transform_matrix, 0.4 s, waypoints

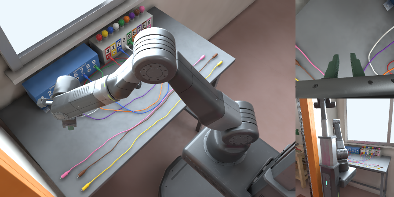R 528 371 891, 10 13 -99, 81 -59 0, 25. Base. Camera -32 518 1847, 38 -38 -84, -71 -71 0
matrix: 0.581 0.808 0.102 0.528 0.797 -0.590 0.131 0.371 0.166 0.005 -0.986 0.891; gripper: 0.025
base: 0.000 0.000 0.000

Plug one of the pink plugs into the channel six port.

matrix: 0.185 0.982 0.027 0.445 0.969 -0.187 0.163 0.473 0.166 -0.004 -0.986 0.876
